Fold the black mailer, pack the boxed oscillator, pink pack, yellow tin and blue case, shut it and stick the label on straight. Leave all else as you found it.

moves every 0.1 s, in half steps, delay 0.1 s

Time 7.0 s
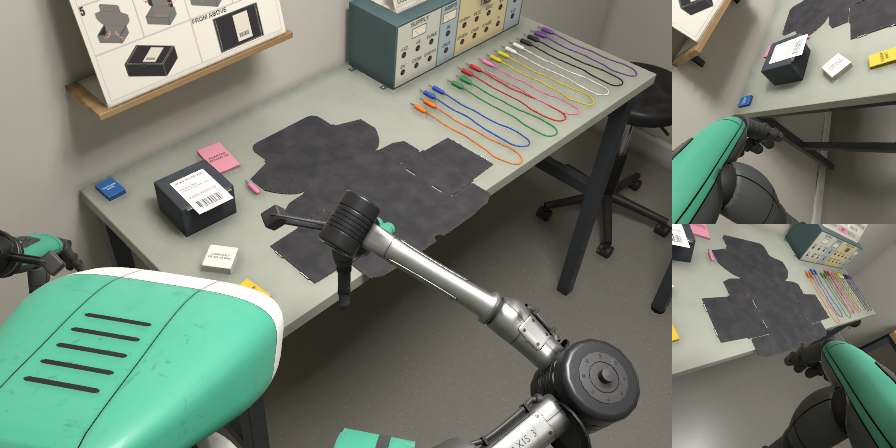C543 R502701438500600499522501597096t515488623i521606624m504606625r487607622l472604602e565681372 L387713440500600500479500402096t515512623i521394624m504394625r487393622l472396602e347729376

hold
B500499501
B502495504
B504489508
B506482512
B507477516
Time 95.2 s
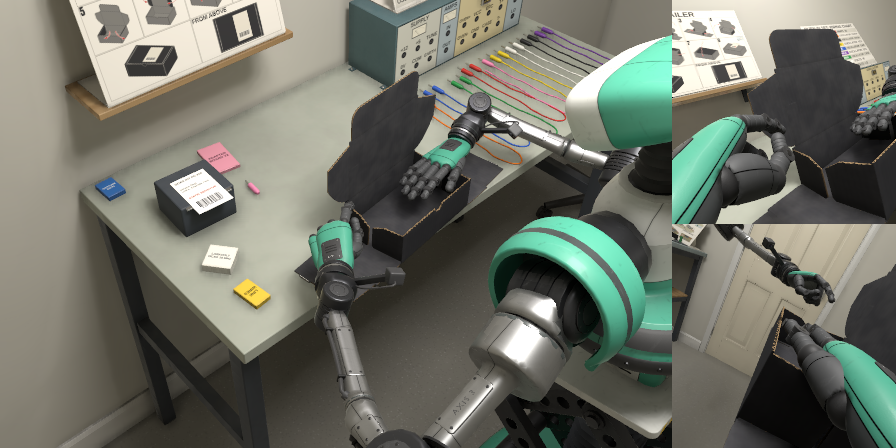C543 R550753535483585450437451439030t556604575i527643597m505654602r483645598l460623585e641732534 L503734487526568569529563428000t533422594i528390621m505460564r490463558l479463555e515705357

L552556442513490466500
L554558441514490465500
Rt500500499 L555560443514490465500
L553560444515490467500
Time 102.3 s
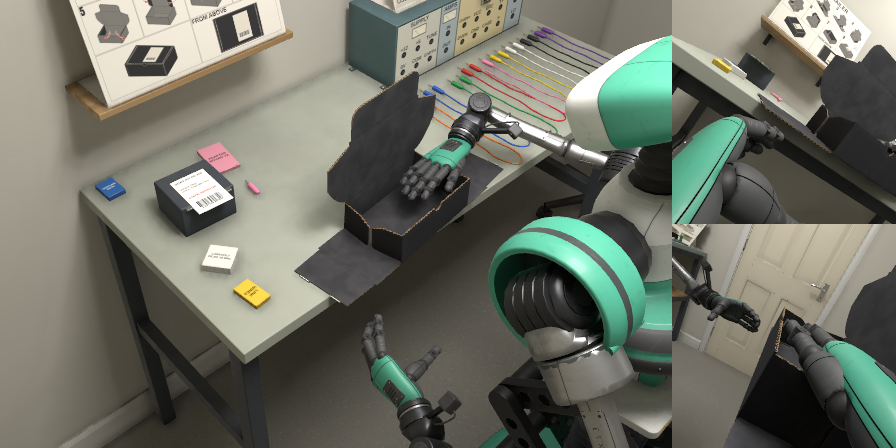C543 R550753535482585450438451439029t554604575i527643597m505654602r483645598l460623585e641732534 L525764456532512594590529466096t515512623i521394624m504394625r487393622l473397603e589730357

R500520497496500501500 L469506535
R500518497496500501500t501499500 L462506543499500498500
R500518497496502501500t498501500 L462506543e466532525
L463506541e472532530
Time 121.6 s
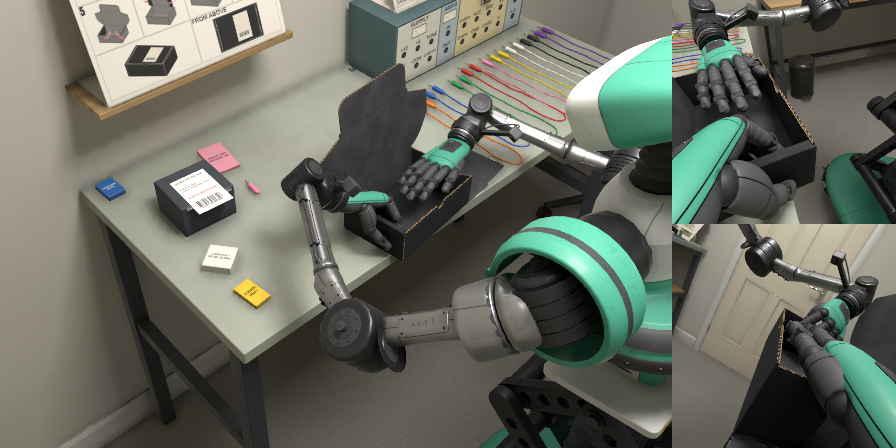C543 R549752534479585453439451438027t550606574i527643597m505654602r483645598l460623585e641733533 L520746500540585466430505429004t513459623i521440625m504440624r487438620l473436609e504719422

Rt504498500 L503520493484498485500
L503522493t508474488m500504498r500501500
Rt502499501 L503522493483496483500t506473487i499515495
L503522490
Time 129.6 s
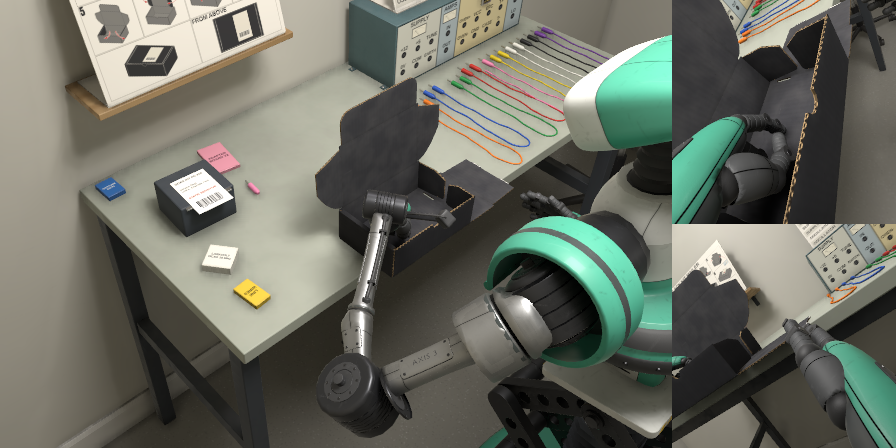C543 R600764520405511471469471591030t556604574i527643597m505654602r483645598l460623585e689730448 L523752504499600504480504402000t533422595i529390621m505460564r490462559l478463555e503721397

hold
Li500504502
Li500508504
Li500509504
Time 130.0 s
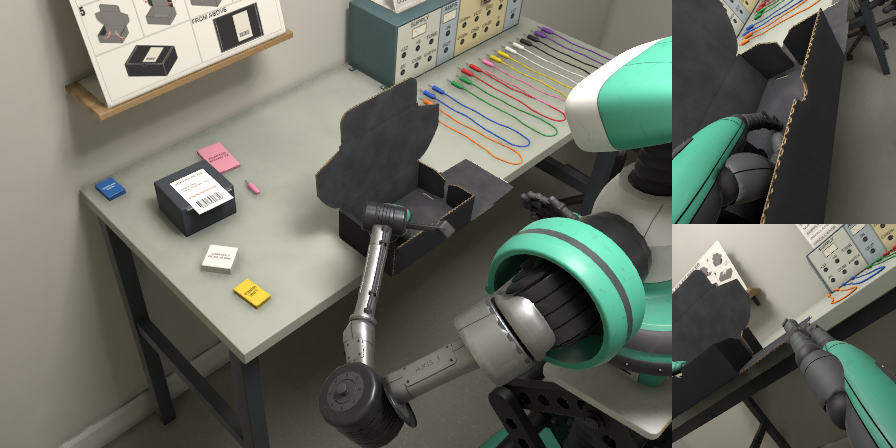C543 R600764520405511471469471591030t556604574i527643597m505654602r483645598l460623585e689730448 L523754503499600508481508402000t533422595i529384619m505460564r490462559l478463555e504721394

Rm500502498 Li501508503
Rt510493504i499496505m499500500 Li501509504
Rt523468520i497486514m500488510r501495506l501499502 Li501510504
Rt514438538i495472523m499473519r502484514l503497505 L500518497
Rt481414546i495470521m500461520r504476518l507491511 Li500511504
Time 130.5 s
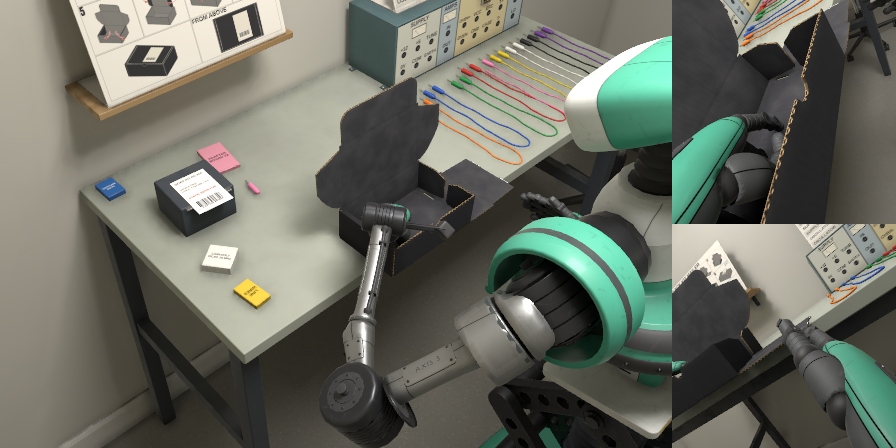C543 R600764520405511471469471591034t566596579i526639602m504652605r483644599l460623585e689730448 L523754503499600509481508402000t533422595i529385619m505460564r490462559l478463555e504721394

Rt442412531i497480512m500467512r504471517l510484515 Li500512504
Ri499487506m500478505r503484509l508488511 Li500513505
Rt469471500r501486506 Li500514505
Rt492488497l502496503 Li500514505
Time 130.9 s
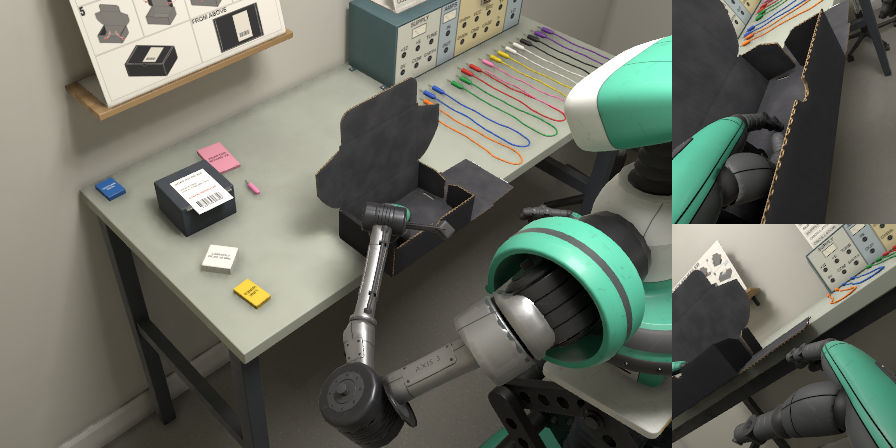C543 R600764520405511471469471591096t529499626i521610623m504610624r487614619l470609599e689730448 L523754503499600509481508402000t533422595i529385619m505460564r490462559l478463555e504721394

Rt494495499 Li500516505
Rr500498500
Li500517505
R495500506 Li500517505
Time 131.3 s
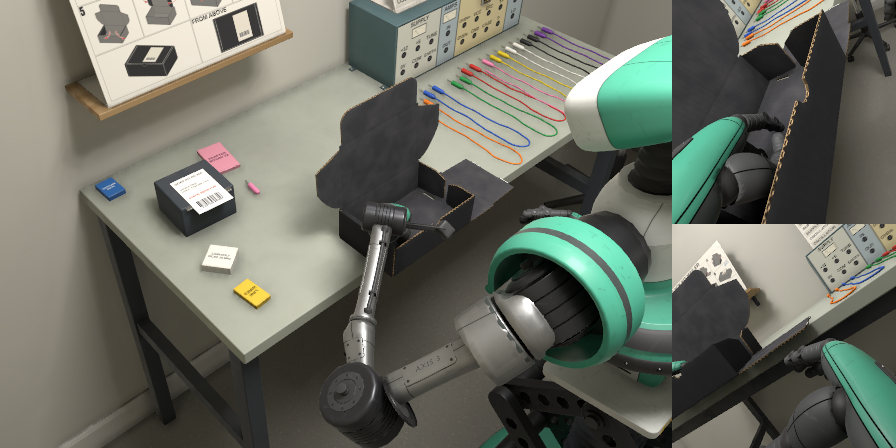C543 R600764520405511471469471591096t517488623i521606624m504607625r487607622l472605602e689730448 L523754503500600509481509402000t533422595i529386620m505460564r490462559l478463555e504721394

R480502524 Li500518505
R467504543499498498500
R460504554 Li500518506
R460500554499498498500 Li500519506
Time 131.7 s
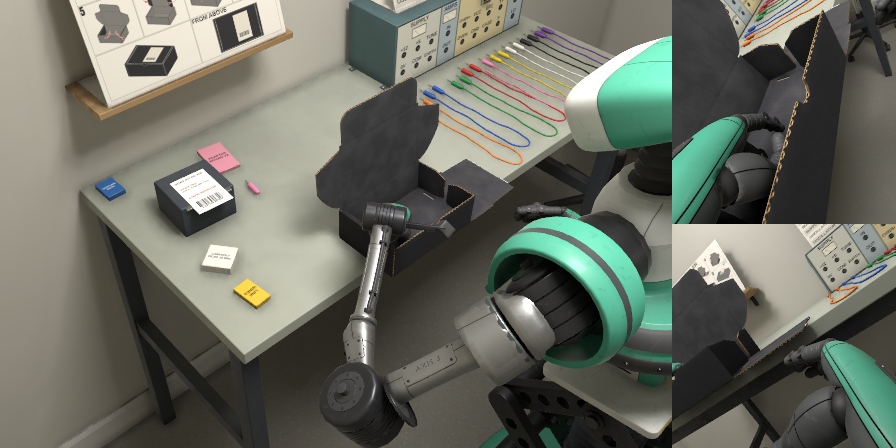C543 R597765524405511471469471591096t515487623i521606624m504607625r487607621l472605602e688733452 L523754503500600509481509402000t533422595i529387620m505460564r490462559l478463555e504721394

R464492549499498498500e497522554
R469478540e507510547 Li499520506
R479454522 Li499521506
R486434505502498499500 Li499521506
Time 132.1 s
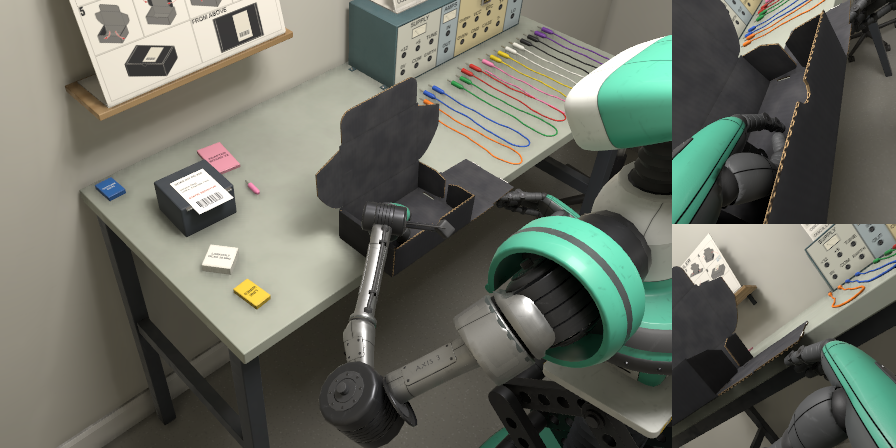C543 R589763534406511469467472590096t515487623i521606624m504607625r487607621l472605602e687738463 L523754504500600509481509402000t533422595i529388620m505460564r490462559l478463555e504721394

R489424495508494497500
R485424493515490497500t500503501i500493501m500496500r500496500l500497502 Li499521505
R478432494524486495500t500509501i500492501m500490500r500491500l500493504
R471440494531480495500t500511502i501492501m500488501r500489500l500491505e521494559 Li499522505
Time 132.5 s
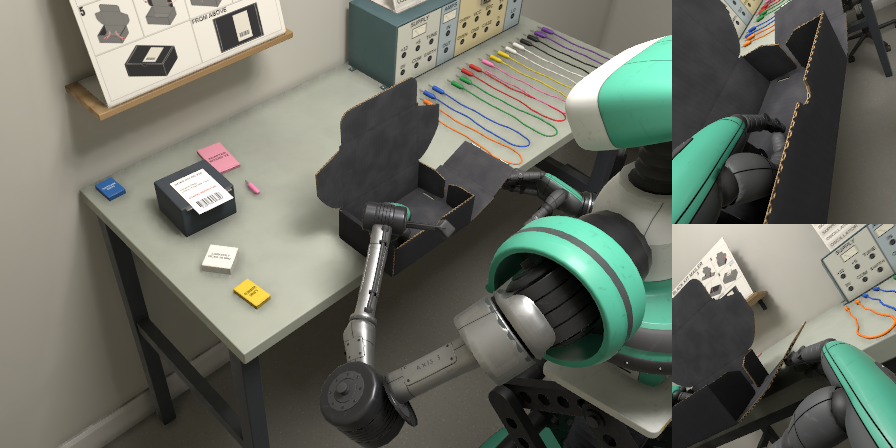C543 R587749534407515466463468587096t515488623i520604625m504606625r487606621l472604602e693735467 L523754504500600509481509402000t533422595i529388621m505460564r490462559l478463555e504721394

R466450495534478495500t500507500i501494500m500494500r500495500l500496502e514498571 Li499522505
R465460496534476495500t500501500i501498500m500499500r500496500l500497501e507500574 Li499522505
R462470495533476494500t500507501i500495501m500498500 Li499522505
R462476495533476494500t500515501i500492501m500495500 Li499522505
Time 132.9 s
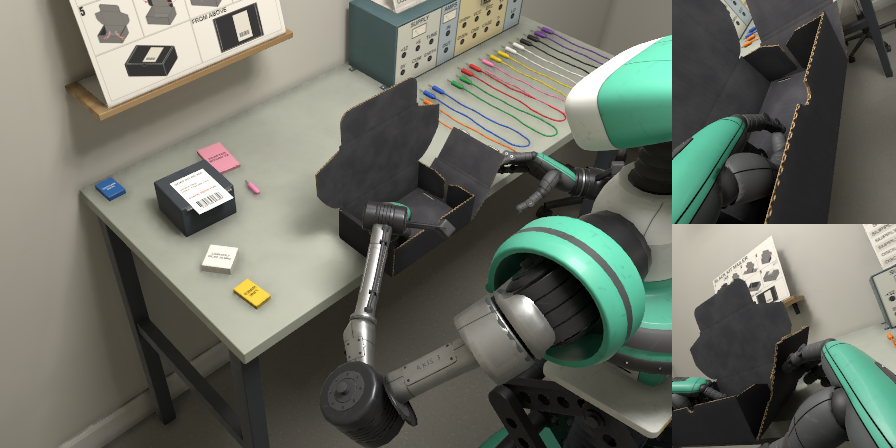C543 R581739532413526458450452572083t515498624i521595625m504596625r487597621l472597606e696734480 L523753504500600509481509402000t533422595i529389621m505460564r490462559l478463555e504721394

R465482496533478494500t500517501i500491501m500494500 Li499523505
R468486496533478494500t500511500
R468488496531478492500t500490499i501506499m500502500
R470490497530480493500i501509499
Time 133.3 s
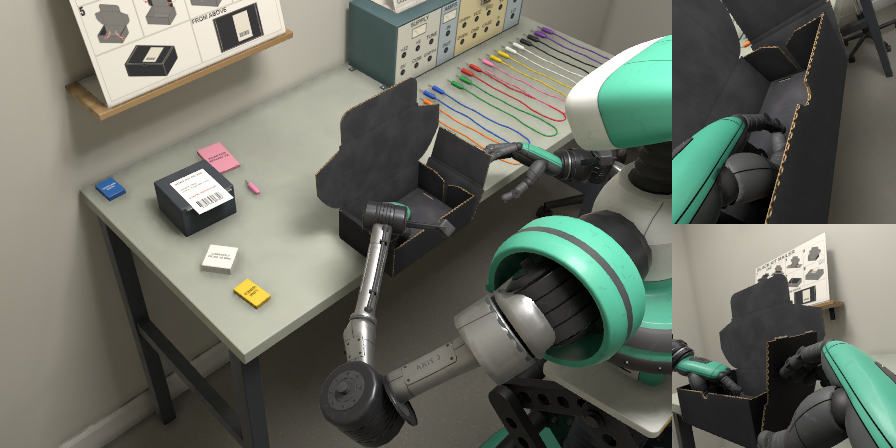C543 R574735531422541452438440551061t515513626i520587626m504591625r487595621l472596606e694734495 L523753504500600509481509402000t533422595i529389621m505460564r490462559l478463555e504721394

R482494499519488496500i501510499
Ri500507499 Li498524506
Ri500504499m500501500
R499498498t500499500
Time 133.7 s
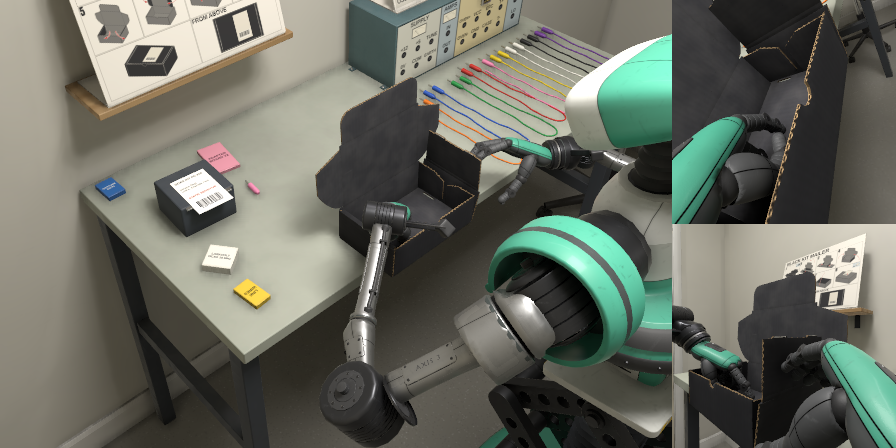C543 R571735531428550451432436536080t515500625i521596625m504594625r487595621l472596606e692733503 L523753504500600509481509402000t533422595i529389621m505460564r490462559l478463555e504721394

Rm500499500r500499500l501496502
R493498500508494501500t500504500i500493501m500495500r500495500
R487498499520484503500i500492501
R482498499529478506500l500498501 Li499524505
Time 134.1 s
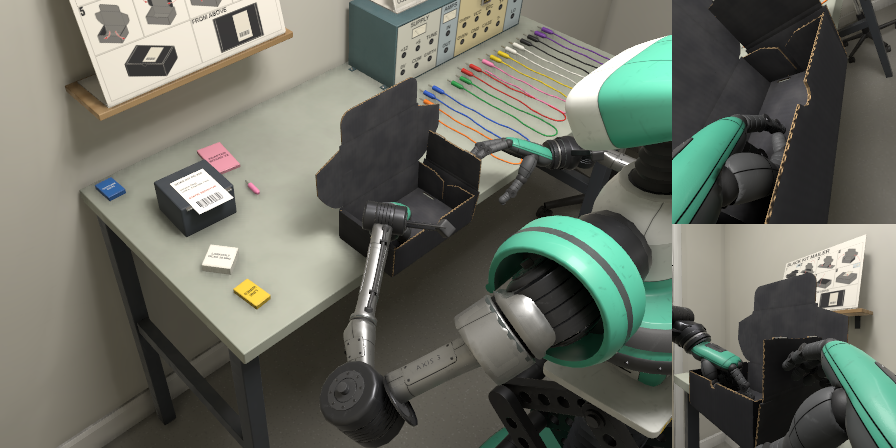C543 R571734531429550451432436534080t515500625i521597625m504593625r487593621l473593608e691733503 L523753504500600509481509402000t533422595i529389621m505460564r490462559l478463555e504721394

R479498498532476507500t500503500r500495500l500498501
R478496496532476507500t500512500i500494500m500496500r500495500l500495501
R478496496532476507500t501523498i500488500m500493499r500495500 Li499525505
R476498495531476505500t502532495i500483499m500490499r500496500l500496500
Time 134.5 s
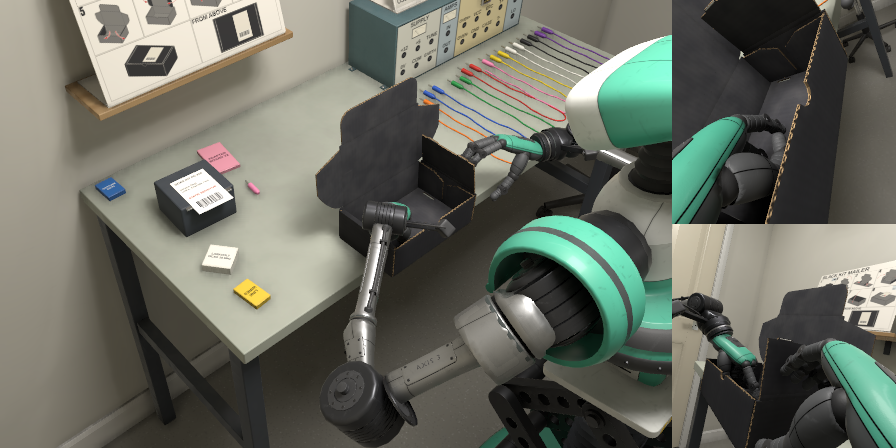C543 R567734530434557452431428508068t515506625i520589626m504589625r487587621l473590609e685736510 L523753504500600509481509402000t533422595i529390621m505460564r490462559l478463555e504721394

R474498494531474505500t502529493i500482498m500488498r500493500l500493500
R471500494531474502500t501522493i500483497m500486498r500490500l500490500e462492547
R470504492532476499500t501513496i500487498m500486499 Li498522504
R470508492531476495500t498479506i501507503m500499502
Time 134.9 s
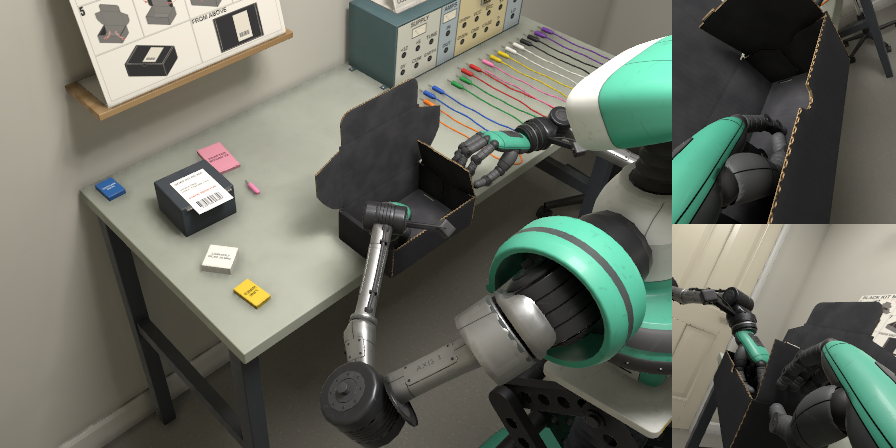C543 R563733529440565454435426480015t517541618i520567623m504575623r487579621l473581609e677736518 L523753504500600510481509402000t533422595i529392622m505460564r490462559l478463555e504721394

R470512490532478489500i501514504 Li498521504
R470516490531480482500i501518504m500508503 L497526492i499520504
R473516490529484479500i501516502
R478514494527486473500i500504500 Li499519504
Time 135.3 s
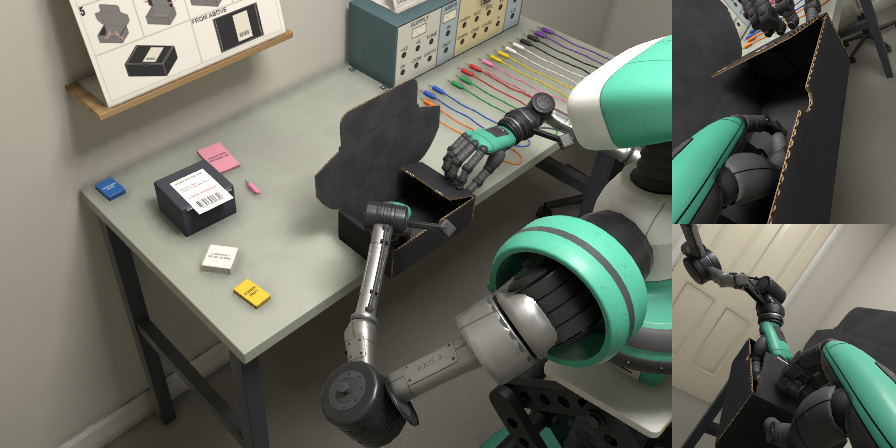C543 R558735528451578461436437455036t515522624i521574626m504572625r487575621l473577609e669732528 L523753504500600510481510402000t533422595i528393622m505460564r490462559l478463555e504721394

R484514495525490470500i500497500 Li499519504
R488512497521490468500i499495500 Li499518504
R490512497517490465500i500496500m500499500
R490512500512490462500 Li499517504
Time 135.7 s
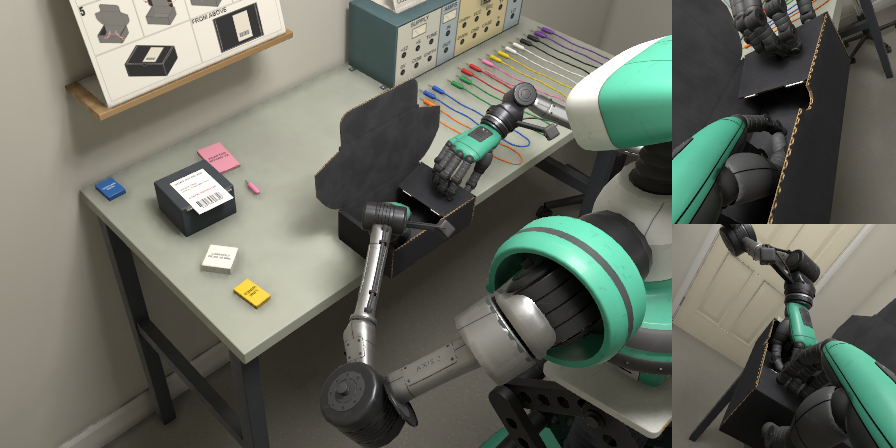C543 R556738527471592472431460440041t515520624i521576626m504576626r487575621l473577609e661727536 L523753504500600510481510402000t533422595i529393622m505460564r490462559l478463555e504721394

R491516501509492461500m500498500
R494522502503492460500 Li498516504
R494528502499494461500i500499499m500497500
R497524502496496471500
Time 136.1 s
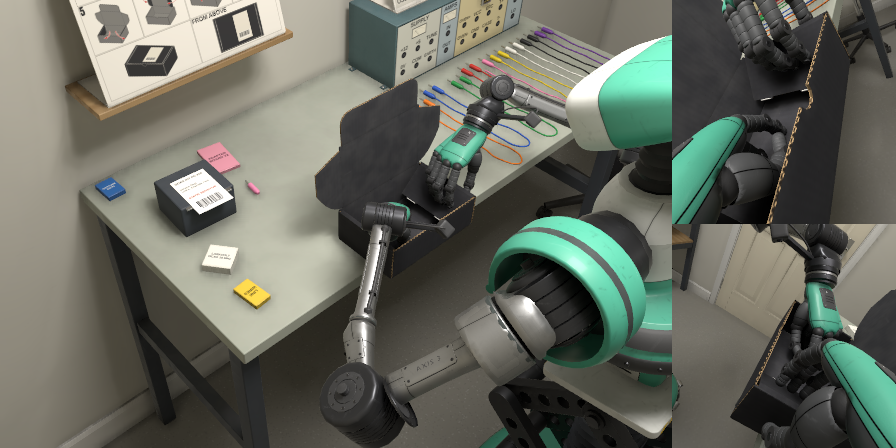C543 R556741527498597477427483434041t515520624i521574626m504576626r487575621l473577609e649723541 L523753504500600510481510402000t533422595i529392622m505460564r490462559l478463555e504721394

R497514502498498484500 Li499516504
hold
Li499515504
hold
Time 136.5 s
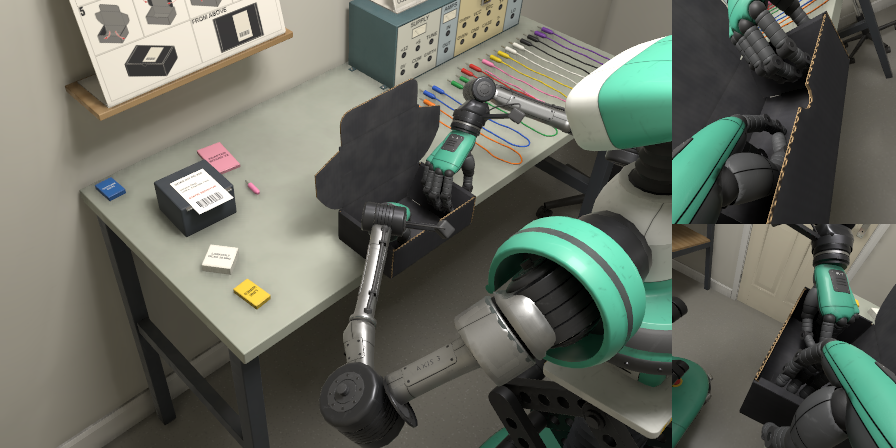C543 R556744526512596475427492432039t515520624i521573625m504574625r487575621l473577609e643722542 L523753503500600510481510402000t533422595i529392622m505460564r490462559l478463555e504721393

R500504503499500498500
R499510498499500491500m500498500 Li499514504
R499516496498502484500
R500518493499502481500
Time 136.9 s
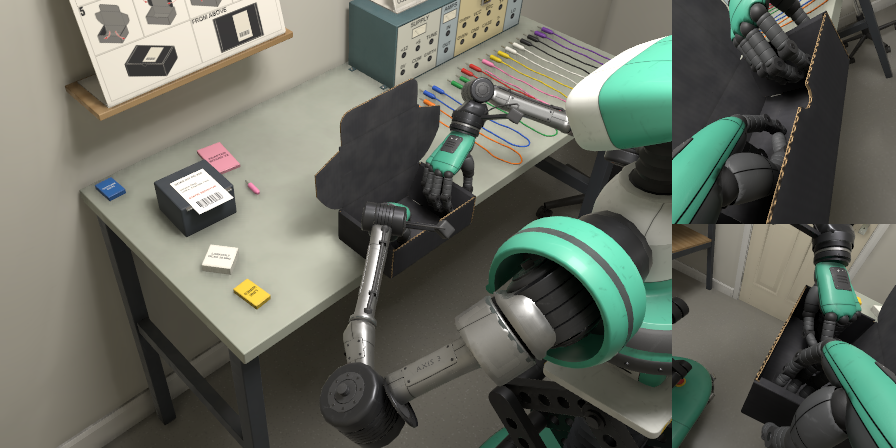C543 R556745526515596475427494432039t515520624i521573625m504574626r487575621l473577609e643722542 L523753503500600510481509402000t533422595i529391622m505460564r490462559l478463555e504721393

R499516496497502482500t500503500i500498501r500497500l500497500
R503510500496500491500t500505500i500496501m500499500r500495500l500496500
R504504505494500499500t500505500r500501500l500496500 Li498514504
R506500508494500502500t500505500i500494500m500501500r500502500l500495500
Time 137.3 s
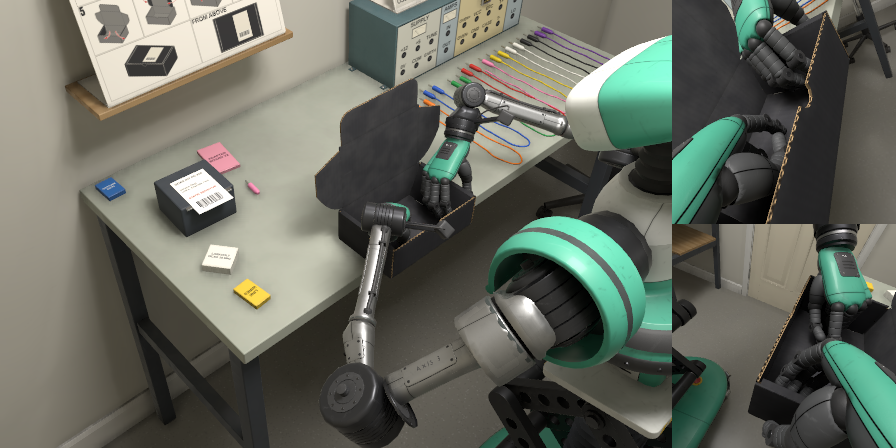C543 R556747525523593473426499433034t515523625i521571626m504573626r487573622l473573609e640722542 L523753503500600510481509402000t533422595i529391622m505460564r490462559l478463555e504721393

R507498510494500502500t500504500i500498500r500502500l500495500 Li498513503
R507498510495500504500t500504500l500495500
R506498508495500504500t500504500l500500499
R503500508496500501500t500504500m500499500l500500499
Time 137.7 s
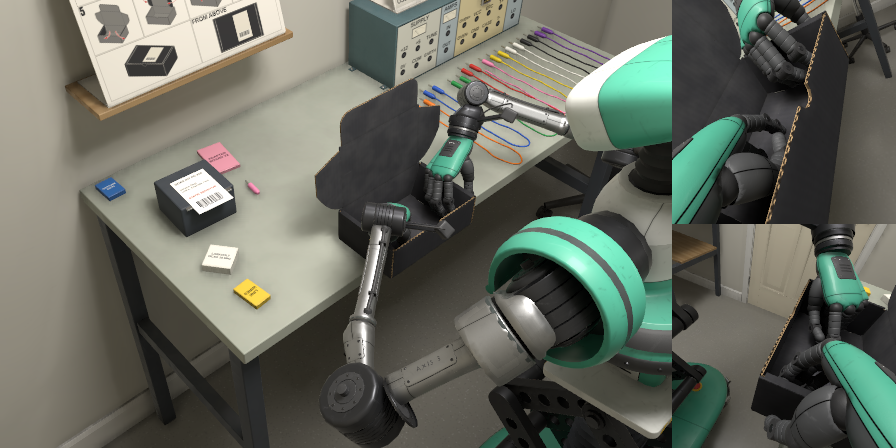C543 R558747526521593469426495433030t515528625i521571626m504574626r487575622l472570610e641723541 L523753503500600510481509402000t533422595i529391621m505460564r490462559l478463555e504721393

R503500508494500499500t500504500
Rt499504500l500499500
R502500506496500501500t499504500
R502500506t500504500 Li499513504
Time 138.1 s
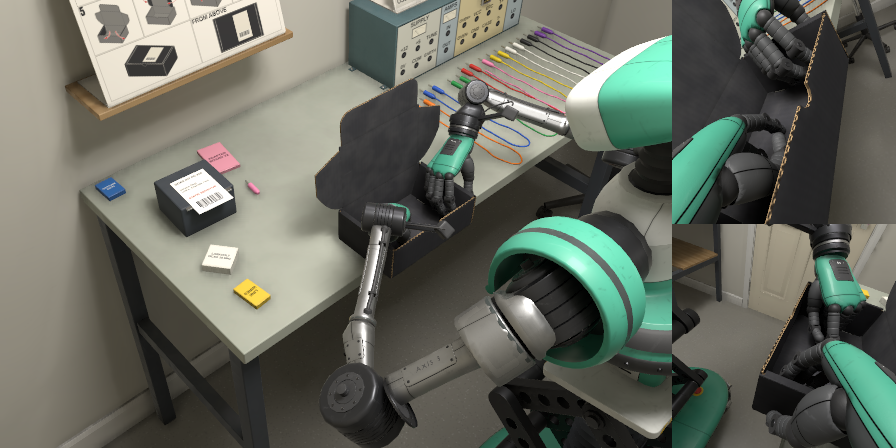C543 R558747526521592467426493433026t515532625i521572626m504574626r487575622l472572609e642723541 L523753503500600510481509402000t533422595i529391621m505460564r490462559l478463555e504721393

R502500506496500498500t500504500
R502500506t500504500
Rt500504500
Rt500501499i499494499l500499500
